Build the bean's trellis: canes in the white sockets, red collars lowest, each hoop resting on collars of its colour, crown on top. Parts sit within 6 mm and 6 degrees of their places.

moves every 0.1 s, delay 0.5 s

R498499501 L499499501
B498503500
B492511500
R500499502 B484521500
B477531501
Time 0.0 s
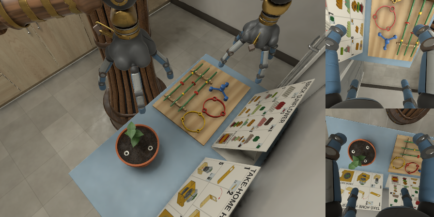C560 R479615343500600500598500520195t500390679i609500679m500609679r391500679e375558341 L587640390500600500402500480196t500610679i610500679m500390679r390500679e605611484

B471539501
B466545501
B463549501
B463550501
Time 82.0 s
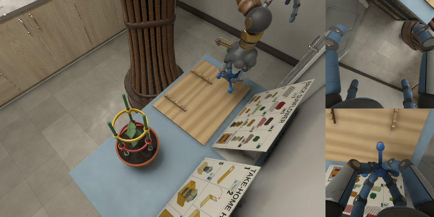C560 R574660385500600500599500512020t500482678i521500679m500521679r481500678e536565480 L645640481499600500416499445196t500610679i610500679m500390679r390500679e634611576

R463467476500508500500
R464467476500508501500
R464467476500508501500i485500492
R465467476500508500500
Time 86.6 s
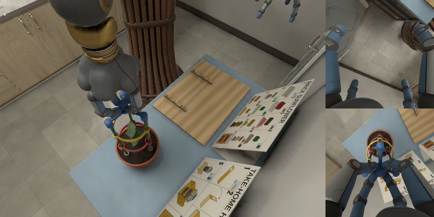C560 R472603312500600500583500444020t500481679i521500679m500521679r481500678e492539415 L645640481499600500416499445196t500610679i610500679m500390679r390500679e634612576

Rt500489500i510500500m500510500r489500500
Rt500484500i515500500m500515500r484500500
Rt500487500r486500500
hold
hold
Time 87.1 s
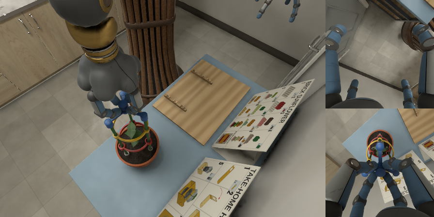C560 R472603312500600500583500444031t500475679i526500679m500526679r476500678e492539415 L645640481499600500416499445196t500610679i610500679m500390679r390500679e634612576

hold
hold
R499497501
R499488501
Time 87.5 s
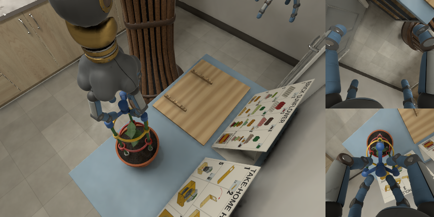C560 R472603312500600500583500444058t500461679i538500679m500539679r462500678e492539415 L645640481499600500416499445196t500610679i610500679m500390679r390500679e634612576

R498476502
R498465505
R499459511
R499464524
R500472536e518478526
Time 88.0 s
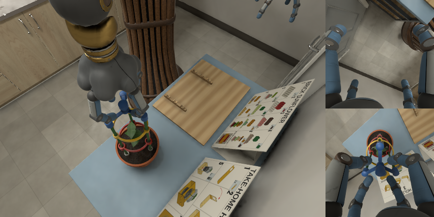C560 R473601312500600500583500444060t500460679i539500679m500540679r461500678e492538415 L645640481499600500416499445196t500610679i610500679m500390679r390500679e634612576

R502480541e522480531
R501485540
R499491532
R498494522
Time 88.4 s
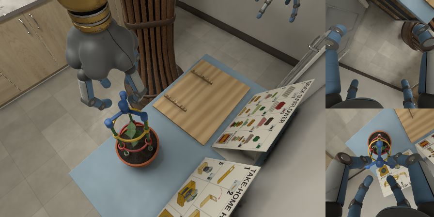C560 R472585317500600500583500444060t500460679i539500679m500540679r461500678e493529419 L645640481499600500416499445196t500610679i610500679m500390679r390500679e634612576

R498497512
hold
hold
R499500501
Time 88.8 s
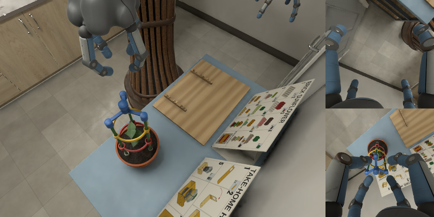C560 R473578333501600499583499444060t500460679i539500679m500540679r461500678e502521433 L645640482499600500416499445196t500610679i610500679m500390679r390500679e634612576

hold
hold
hold
hold
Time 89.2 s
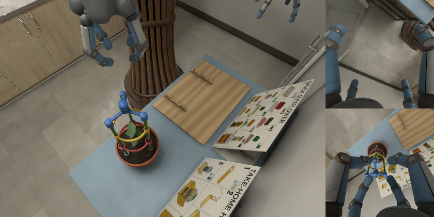C560 R473578336500600500583500444060t500460679i539500679m500540679r461500678e504521435 L645640481499600500416499445196t500610679i610500679m500390679r390500679e634612576

hold
hold
hold
hold
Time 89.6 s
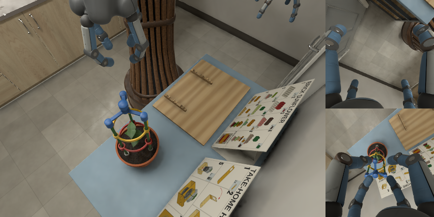C560 R473578336500600500583500444060t500460679i539500679m500540679r461500678e504521435 L645640481499600500416499445196t500610679i610500679m500390679r390500679e634612576

hold
hold
hold
hold
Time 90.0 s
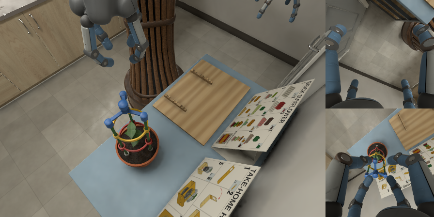C560 R473578336500600500583500444060t500460679i539500679m500540679r461500678e504521435 L645640481499600500416499445196t500610679i610500679m500390679r390500679e634612576

hold
hold
hold
hold
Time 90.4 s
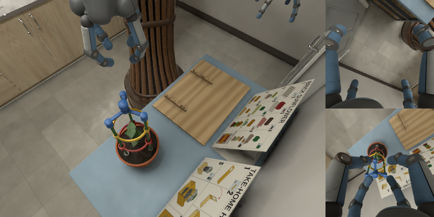C560 R473578336500600500583500444060t500460679i539500679m500540679r461500678e504521435 L645640481499600500416499445196t500610679i610500679m500390679r390500679e634612576

done
